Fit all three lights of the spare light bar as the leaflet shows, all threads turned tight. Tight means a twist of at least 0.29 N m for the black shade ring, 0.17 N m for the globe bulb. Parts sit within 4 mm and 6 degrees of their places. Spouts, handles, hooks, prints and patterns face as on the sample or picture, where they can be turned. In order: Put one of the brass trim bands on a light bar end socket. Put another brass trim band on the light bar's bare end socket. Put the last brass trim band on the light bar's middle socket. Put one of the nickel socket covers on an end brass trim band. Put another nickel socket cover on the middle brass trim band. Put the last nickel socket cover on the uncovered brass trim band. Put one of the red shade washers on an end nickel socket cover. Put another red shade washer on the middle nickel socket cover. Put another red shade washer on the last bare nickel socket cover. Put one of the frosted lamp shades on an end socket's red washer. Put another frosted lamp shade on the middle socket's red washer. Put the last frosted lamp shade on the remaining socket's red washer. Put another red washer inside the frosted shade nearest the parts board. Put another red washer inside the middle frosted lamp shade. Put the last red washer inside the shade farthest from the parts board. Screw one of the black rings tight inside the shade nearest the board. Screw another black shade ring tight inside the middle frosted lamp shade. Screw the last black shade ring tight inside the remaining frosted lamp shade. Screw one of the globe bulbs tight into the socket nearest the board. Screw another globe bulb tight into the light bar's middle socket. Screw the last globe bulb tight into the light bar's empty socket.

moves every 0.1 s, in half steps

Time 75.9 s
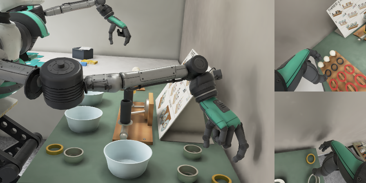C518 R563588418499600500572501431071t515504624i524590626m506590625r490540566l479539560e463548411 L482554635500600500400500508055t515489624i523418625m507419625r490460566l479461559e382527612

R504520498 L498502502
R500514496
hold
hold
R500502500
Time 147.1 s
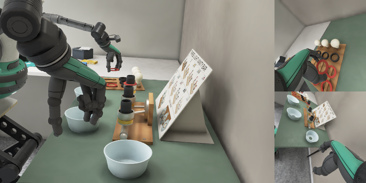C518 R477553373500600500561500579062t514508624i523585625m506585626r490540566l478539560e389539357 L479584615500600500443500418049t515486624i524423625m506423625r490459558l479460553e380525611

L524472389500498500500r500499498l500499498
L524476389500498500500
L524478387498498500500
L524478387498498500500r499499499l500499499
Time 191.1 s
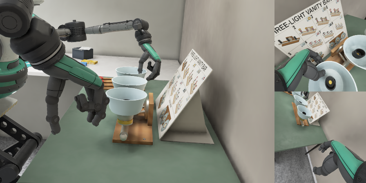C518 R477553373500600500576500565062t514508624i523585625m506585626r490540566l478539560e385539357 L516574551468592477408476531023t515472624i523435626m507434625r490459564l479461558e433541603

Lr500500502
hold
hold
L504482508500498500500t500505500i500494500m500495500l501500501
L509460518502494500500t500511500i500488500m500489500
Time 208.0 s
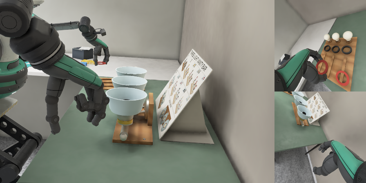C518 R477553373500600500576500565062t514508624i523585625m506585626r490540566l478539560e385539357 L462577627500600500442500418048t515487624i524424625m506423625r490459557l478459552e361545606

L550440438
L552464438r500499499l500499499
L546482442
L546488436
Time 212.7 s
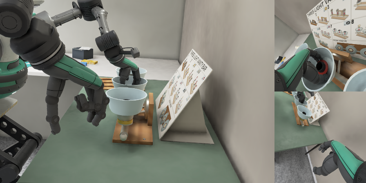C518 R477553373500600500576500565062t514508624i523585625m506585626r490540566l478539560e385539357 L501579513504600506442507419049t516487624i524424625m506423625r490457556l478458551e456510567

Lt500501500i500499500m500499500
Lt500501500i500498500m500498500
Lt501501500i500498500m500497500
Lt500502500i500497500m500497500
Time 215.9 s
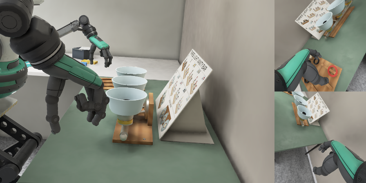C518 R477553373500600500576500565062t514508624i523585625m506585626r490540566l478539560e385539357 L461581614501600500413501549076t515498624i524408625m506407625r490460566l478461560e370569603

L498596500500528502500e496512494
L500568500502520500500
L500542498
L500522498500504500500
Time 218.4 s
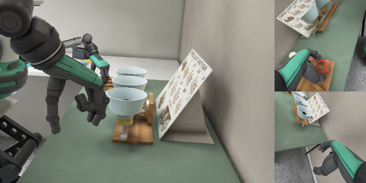C518 R477553373500600500576500565062t514508624i523585625m506585626r490540566l478539560e385539357 L460600614500600500421500562049t515485624i524422625m506421625r490460562l479461556e368571602

L502400498r500500497l500500498e521480517
L502388494r500500497l500500498
L504390488500500500500e521458525
L511398468r500499497l500499498e521454525
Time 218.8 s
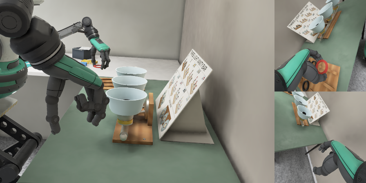C518 R477553373500600500576500565062t514508624i523585625m506585626r490540566l478539560e385539357 L460578613500600500421500562048t515486624i525423625m506422625r490460559l479461553e372565606

L518410443e525464521
L523434419e529474517
L526458403r500499499l500499499e527478513
L530482393e524480511
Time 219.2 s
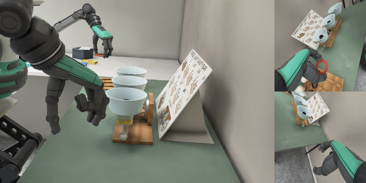C518 R477553373500600500576500565062t514508624i523585625m506585626r490540566l478539560e385539357 L465563598500600501421500562048t515486624i525423625m506422625r490459557l478459552e377559609

L530492389e526478511
L530500389i498512498r499499499l500499499e529472513
L530504389e539468512
L532502389e545464514
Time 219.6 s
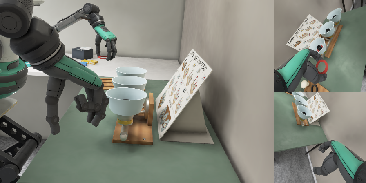C518 R477553373500600500576500565062t514508624i523585625m506585626r490540566l478539560e385539357 L471562575499600501421499562048t515486624i524423625m506422625r490458556l478458551e383554612

L532498389
L530502389
L532500389
L532500389498502500500
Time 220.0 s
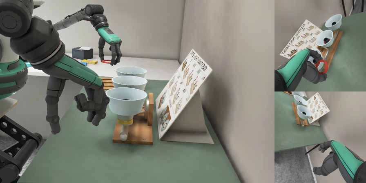C518 R477553373500600500576500565062t514508624i523585625m506585626r490540566l478539560e385539357 L477561552499600501421499562048t515486624i524423625m506422625r489458556l478458551e396543614

L532500389
L532502389e585426481
L532500389
L532498391
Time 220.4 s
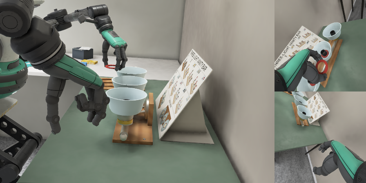C518 R477553373500600500576500565062t514508624i523585625m506585626r490540566l478539560e385539357 L484561528499600501422499562048t515486624i524423625m506422625r489458556l478458551e415528610

L532502391
L534500389e590436436
L534500389e585438425
L534498389e579446419
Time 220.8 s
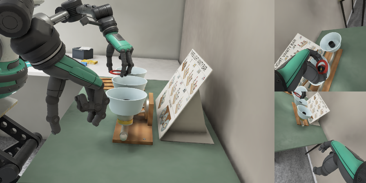C518 R477553373500600500576500565062t514508624i523585625m506585626r490540566l478539560e385539357 L490561505499600501422499562048t515486624i524423625m506422625r489458556l478458551e434515597

L532500389e575456411
L534498389e568462403
L532502391e560472404
L528520407e549486416
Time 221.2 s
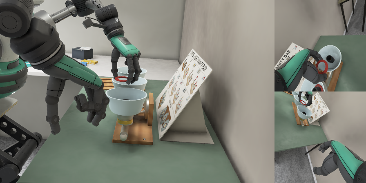C518 R477553373500600500576500565062t514508624i523585625m506585626r490540566l478539560e385539357 L496560482499600501422499562048t515486624i524423625m506422625r489458556l478458551e448507578

L523534427
L514540459t503478496m500511498r500499500
L507532486
L504522500
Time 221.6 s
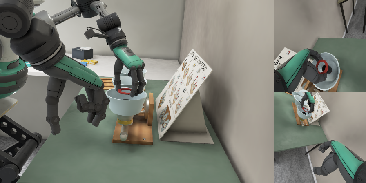C518 R477553373500600500576500565062t514508624i523585625m506585626r490540566l478539560e385539357 L499567472499600500422499562048t516486624i524423625m506422625r490457556l478458551e454508568

L502512502
L500506502
hold
hold
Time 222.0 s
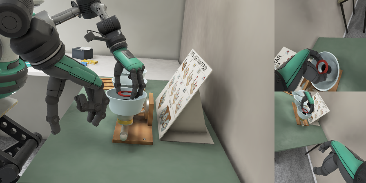C518 R477553373500600500576500565062t514508624i523585625m506585626r490540566l478539560e385539357 L499569472500600500422500562048t516486624i524423625m506422625r490457556l478458551e454508568

L500502500
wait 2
L500512500
L498524502
L498530502500502500500
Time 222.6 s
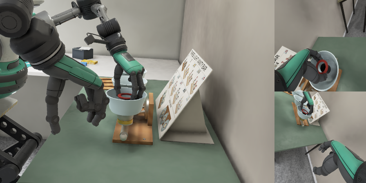C518 R477553373500600500576500565062t514508624i523585625m506585626r490540566l478539560e385539357 L499571473500600500422500562048t516486624i524423625m506422625r490457556l478458551e455509568

L500526500
L500522500t500478496
L498520500500500498500
L498520502498500496500e498498502
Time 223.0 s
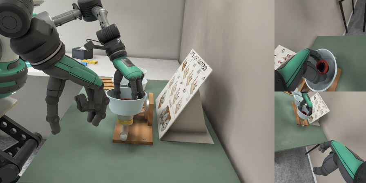C518 R477553373500600500576500565062t514508624i523585625m506585626r490540566l478539560e385539357 L499576472501600500422501563048t515486624i524423625m506422625r490457556l478458551e456511568

L498518502496500494500
L498516502494498492500
L498516500494500494500
L498510500496500496500
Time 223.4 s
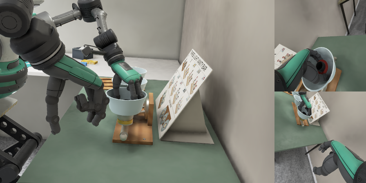C518 R477553373500600500576500565062t514508624i523585625m506585626r490540566l478539560e385539357 L499579473505600496422506563048t515486624i524423625m506422625r490457556l478458551e456512570

hold
L500502500
hold
Lt501483498i499509499m500508498
Lt500494500i499503500m500503500
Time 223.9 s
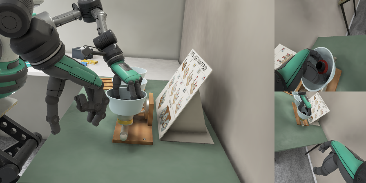C518 R477553373500600500576500565062t514508624i523585625m506585626r490540566l478539560e385539357 L499579472505600496422507562048t515486624i524423625m506422625r490457556l478458551e456512570

L500500500t500501500i500499500m500499500
Lt500501500i500499500m500499500
Lt500501500i500498500m500498500
Lt500502500i500498500m500498500
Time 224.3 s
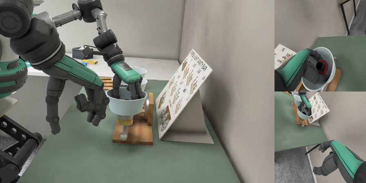C518 R477553373500600500576500565062t514508624i523585625m506585626r490540566l478539560e385539357 L499579472505600496422507562053t515488625i524421625m506420626r490457556l478458551e456512570

Lt500503500i500496500m500496500
Li500497500
hold
hold
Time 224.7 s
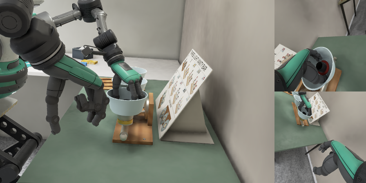C518 R477553373500600500576500565062t514508624i523585625m506585626r490540566l478539560e385539357 L499579472505600496422507562059t515491625i524417625m506417626r490457556l478458551e456512570

L498478500500498500500t500501500i500498500m500498500
L498452504500494500500t500506500i500493500m500493500r500501502l500501501
L499426520500486500500i500494500r500502506l501502505e475466515
L498420540500480502500t500503500r500501504l501502507e463462529
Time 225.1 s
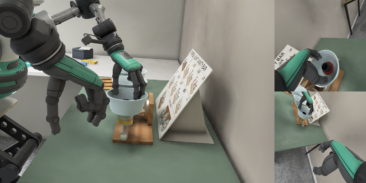C518 R477553373500600500576500565062t514508624i523585625m506585626r490540566l478539560e385539357 L499570474506600496419507559069t515495625i524412626m507411626r490458558l478459552e453509571

L497440572500476502500m500499500r501503504e454474550
L496472598500474502500r500502504e449496570
L495494614500472502500l500500502e445512578
L495500616500472502500r500500502e441520578
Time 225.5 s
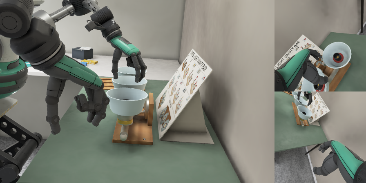C518 R477553373500600500576500565062t514508624i523585625m506585626r490540566l478539560e385539357 L498561495505600496409506540070t515496625i524411625m507410626r490461564l478460558e443507584

L495504616500474502500r500499502e437526575
L495506616500474504500l501501501e435532571
L495504616500474504500
L495504616502474502500
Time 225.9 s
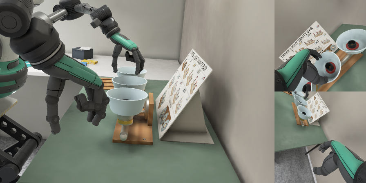C518 R477553373500600500576500565062t514508624i523585625m506585626r490540566l478539560e385539357 L497561519504600496403505523070t515496625i524411625m507410626r490460566l479461560e429514600

L495506616502474502500
L495504616502472502500
L495504616502472504500
L495504618502474502500
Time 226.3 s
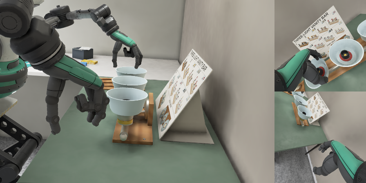C518 R477553373500600500576500565062t514508624i523585625m506585626r490540566l478539560e385539357 L496561543503600497400504504070t515496625i524411625m507410626r490460566l479461560e416526609

L497504618502474502500
L497504618502474502500
L497504616502472502500
L495504616500472502500
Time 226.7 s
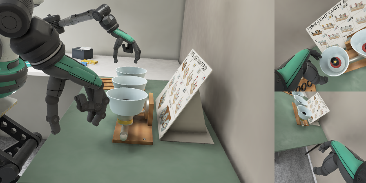C518 R477553373500600500576500565062t514508624i523585625m506585626r490540566l478539560e385539357 L495561567503600497401503484070t515496625i524411625m507410626r490460566l479461560e403537613

L495504616502474502500
L495504616502474502500
L495502616502474502500e472528499
L495502616502472502500e480528499
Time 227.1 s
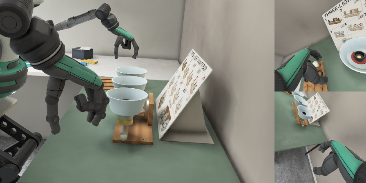C518 R477553373500600500576500565062t514508624i523585625m506585626r490540566l478539560e385539357 L493562591502600498406501467070t515496625i524411625m507410626r490460566l479461560e395544614

L497502616502472502500
L497504614502474502500
L495502614502474500500
L495502614502474500500
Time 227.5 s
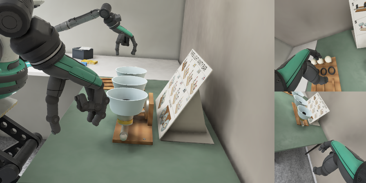C518 R477553373500600500576500565062t514508624i523585625m506585626r490540566l478539560e385539357 L492562615502600498414501449070t515496625i524411625m507410626r490460566l479461560e392547614

L495502616502472502500
L495504616502474502500e510496500
L497506614502474500500e516494501
L496512610502474500500e514494499
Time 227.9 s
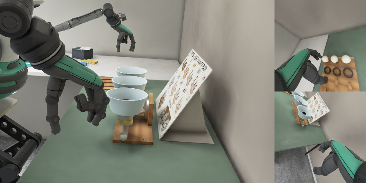C518 R477553373500600500576500565062t514508624i523585625m506585626r490540566l478539560e385539357 L491563639501600498425500434070t515496625i524411625m507410626r490460566l479461560e393547614

L496540592502472500500e508492502
L497572568502472500500
L498602538502474502500
L501610514502474500500
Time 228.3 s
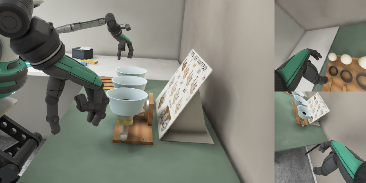C518 R477553373500600500576500565062t514508624i523585625m506585626r490540566l478539560e385539357 L490575651500600499438499422070t515496625i524411625m507410626r490460566l479461560e394546614

L500608500502476500500e498510498
L500594498502480500500
L500566498502486500500
L500544498
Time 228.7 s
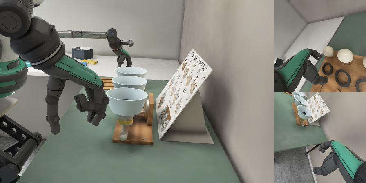C518 R477553373500600500576500565062t514508624i523585625m506585626r490540566l478539560e385539357 L490595652500600500450500413070t515496625i524411625m507410626r490460566l479461560e394547614

L500524498500498500500
L500512500
L500506500
hold
hold
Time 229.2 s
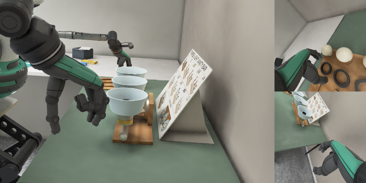C518 R477553373500600500576500565062t514508624i523585625m506585626r490540566l478539560e385539357 L491597652500600500450500413070t515496625i524411625m507410626r490460566l479461560e394547614

hold
L500518500t500496500i500505500m500505500
L498534500
L498540500t500496500i500505500m500505500
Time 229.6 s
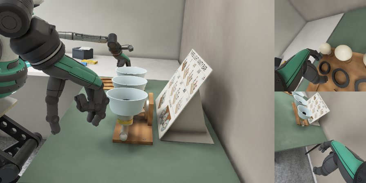C518 R477553373500600500576500565062t514508624i523585625m506585626r490540566l478539560e385539357 L490601651500600500450500413062t515492625i524415625m507415626r490460566l479461560e394547614

L500534500t500496500i500505500m500505500e502492502
L500522500i500505500m500505500e504490502
Lt500496500i500505500m500505500
Lt500496500i500505500m500505500
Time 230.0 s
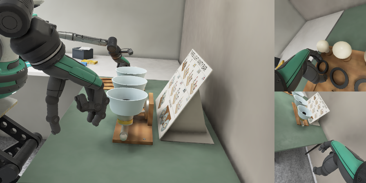C518 R477553373500600500576500565062t514508624i523585625m506585626r490540566l478539560e385539357 L491605652500600500450500413052t515488625i524422626m506421626r490460566l479461560e395545614

Lt500496500i500505500m500505500
Lt500496500i500505500m500506500
Lt500496500i500506500m500506500
Lt500499500i500501500m500501500
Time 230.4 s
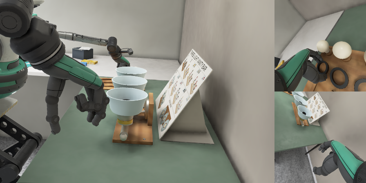C518 R477553373500600500576500565062t514508624i523585625m506585626r490540566l478539560e385539357 L491605652500600500450500413046t515487625i524426626m506426626r490460566l479461560e395545614

Lt501491499i499503499m500503499r500500499l500500499
Lt501482497i499507498m500506497r500500497l500500497
Lt502476496i499511498m499510497l501500497
L500498500t502478496r500500497
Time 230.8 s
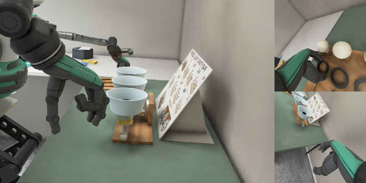C518 R477553373500600500576500565062t514508624i523585625m506585626r490540566l478539560e385539357 L490605652500600500450500413043t515484624i524426625m506426625r490460563l479461557e395545614

L500478500t502477496i498513498m500512497r500500497l501499497
L500452498
L502422496m500511497r500500497l500500498
L502404492t502477495r500499497l500500498
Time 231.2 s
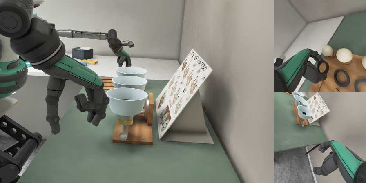C518 R477553373500600500576500565062t514508624i523585625m506585626r490540566l478539560e385539357 L491592651500600500450500413043t515485625i524426626m506427625r490460560l479460554e394545614

L503396476
L504402456
L507418432r500499498l500499498
L511436414
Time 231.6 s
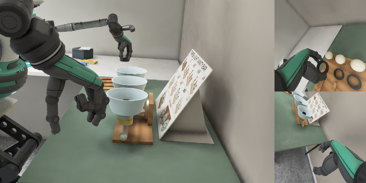C518 R477553373500600500576500565062t514508624i523585625m506585626r490540566l478539560e385539357 L491573640500600500450500413043t515485624i524426626m506427625r490459557l479460552e395543614

L512456399
L512474391500498500500t501477495r499499499l500499499
L512484391500492500500
L512488395498484500500
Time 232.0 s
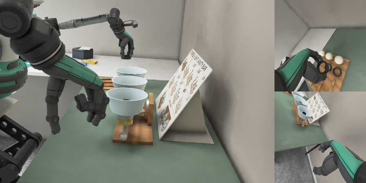C518 R477553373500600500576500565062t514508624i523585625m506585626r490540566l478539560e385539357 L494567619501600501454501411043t514484624i524426626m506427625r490458556l478458551e399541614

L510490404498474502500
L510492410500466502500e568462487
Re500494502 L511492412500460502500e573454481
L511490412500460500500e575450473
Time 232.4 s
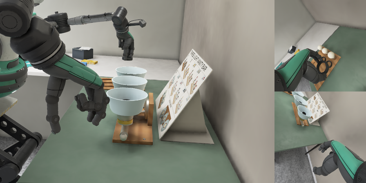C518 R477553373500600500576500565062t514508624i523585625m506585626r490540566l478539560e385538357 L496565600500600501477501403043t514484624i524426626m506427625r490458556l478458551e412533612

L509490412498460500500e577454469
L510490412498462500500e571440461
L511490412498462502500e566416449
L509486416500460500500e564410437
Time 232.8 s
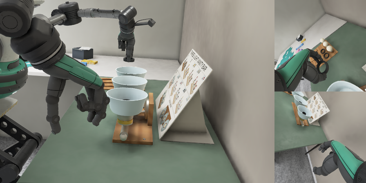C518 R477553373500600500576500565062t514508624i523585625m506585626r490540566l478539560e385539357 L498562582500600500505500400043t514484624i524426626m506427625r490458556l478458551e426521604

L507486414500460500500e557422434
L509488414500460500500e555430426
L511490414498460500500e551438422
L509494416498462500500e547454424
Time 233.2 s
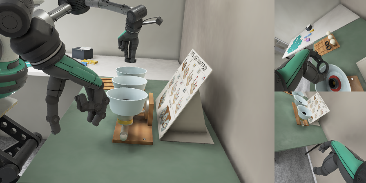C518 R477553373500600500576500565062t514508624i523585625m506585626r490540566l478539560e385539357 L500559564500600500533500406043t514484624i524426626m506427625r490458556l478458551e438506589

L507512426498464500500e546480436
L506530442500466500500
L503536468498478500500
L500532488498490500500
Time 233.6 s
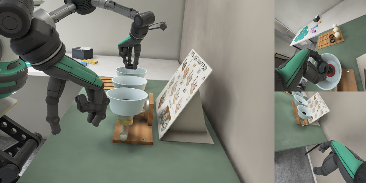C518 R477553373500600500576500565062t514508624i523585625m506585626r490540566l478539560e385539357 L501564553500600500551500414043t514484624i524426626m506427625r490458556l478458551e446504578

L498520500498496500500
L500512502
L500506500
L500504500
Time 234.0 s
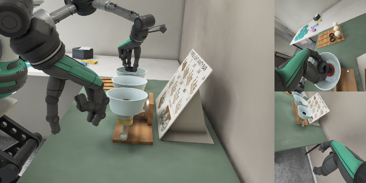C518 R477553373500600500576500565062t514508624i523585625m506585626r490540566l478539560e385539357 L501566553500600500552500415043t514484624i524426626m506427625r490458556l478458551e447506579

hold
hold
L502514500
L502528500
L502532500
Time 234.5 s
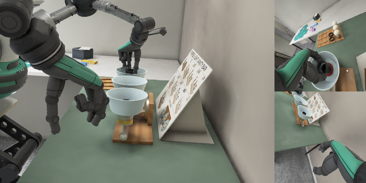C518 R477553373500600500576500565062t514508624i523585625m506585626r490540566l478539560e385539357 L501570553500600500552500415043t514484624i524426626m506427625r490458556l478458551e447507579

L500530500
L498526500
L498522500
L500520500
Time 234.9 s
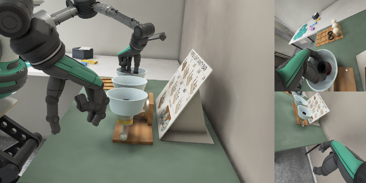C518 R477553373500600500576500565062t514508624i523585625m506585626r490540566l478539560e385539357 L501574553500600500552500415043t514484624i524426626m506427625r490458556l478458551e448509579

L500518500
L500512500
hold
hold
L500510500500546500500e486490511
